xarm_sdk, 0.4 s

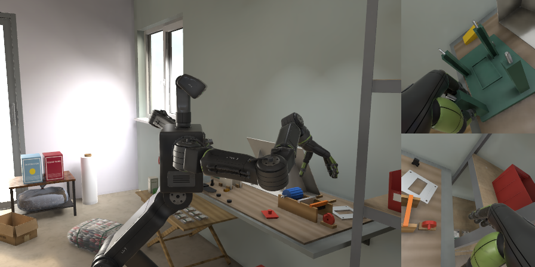R 526 -153 241, 0 0 -100, 100 0 0, 96, tips 15 -12 123, 21 106 124, 4 106 125, -13 107 122, -28 104 102. L 191 661 78, 1 -2 -100, -85 -53 1, 0, tips 15 -40 122, 18 -61 126, 5 -46 118, -9 -41 57, -21 -40 52. Base. Camera 58 -1393 571, 2 99 -14, 100 -2 0
right.set_servo_cartesian([525.6, -152.7, 240.7, -180.0, 0.2, 90.0])
right.set_gripper_position(850)
right.move_thumb(14.9, -12.0, 123.1)
right.move_index(21.1, 105.6, 124.2)
right.move_middle(3.9, 106.3, 125.3)
right.move_ring(-12.6, 106.7, 121.6)
right.move_little(-28.2, 104.4, 102.2)
left.set_servo_cartesian([191.0, 661.3, 78.5, 179.6, -1.4, -57.9])
left.set_gripper_position(0)
left.move_thumb(15.4, -40.3, 122.2)
left.move_index(18.0, -61.0, 125.7)
left.move_middle(4.6, -46.5, 118.5)
left.move_ring(-9.5, -41.0, 57.1)
left.move_little(-21.3, -40.3, 52.0)
base.move(0.0, 0.0, 0.0)

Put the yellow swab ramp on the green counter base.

right.set_servo_cartesian([526.7, -153.5, 240.1, -180.0, 0.1, 90.0])
left.set_servo_cartesian([178.6, 649.6, 79.3, 180.3, -1.3, -57.9])
left.move_thumb(21.1, -71.8, 105.5)
left.move_index(19.0, -33.6, 114.5)
left.move_middle(4.7, -41.1, 116.4)
left.move_ring(-10.3, -42.9, 55.8)
left.move_little(-21.3, -41.2, 51.0)
base.move(0.1, 0.2, 0.0)
